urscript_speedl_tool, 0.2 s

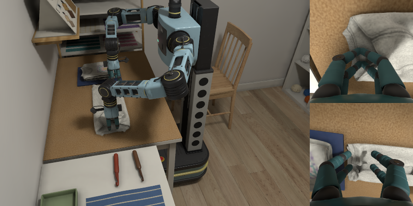R -237 801 1292, -2 100 -1, 35 0 -94, 43, tips 19 -30 131, 19 30 131, -19 29 131, -19 -30 131. L -201 843 929, 0 100 0, -22 0 98, 0, tips 18 3 131, 19 -6 132, -19 -4 132, -19 5 132. Base. Camera 1640, 0 60 80, 100 0 0

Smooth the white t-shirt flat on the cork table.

speedl(in_tool([0.000, 0.000, 0.000, 0.00, 0.00, 0.00]), a=5) # right
rq_move(157) # right
set_thumb([0.000, 0.000, 0.000]) # right
set_index([0.000, 0.000, 0.000]) # right
set_middle([0.000, 0.000, 0.000]) # right
set_ring([0.000, 0.000, 0.000]) # right
speedl(in_tool([0.002, -0.010, -0.005, 0.00, 0.00, 0.00]), a=5) # left
rq_move(255) # left
set_thumb([0.000, 0.000, 0.000]) # left
set_index([0.000, 0.000, 0.000]) # left
set_middle([0.000, 0.000, 0.000]) # left
set_ring([0.000, 0.000, 0.000]) # left
set_base([0.000, 0.000, 0.00])
